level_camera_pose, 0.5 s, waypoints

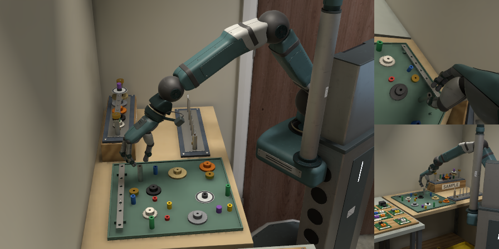R -143 756 1116, 1 100 0, -92 0 -39, 24, tips 15 27 124, 24 66 125, 7 67 125. Base. Camera 1641, 0 49 87, 100 0 0
R464689529501600500408500461024t500500500i500500500m500500500 B500500500

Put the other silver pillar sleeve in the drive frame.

R464696529500600500408500462024
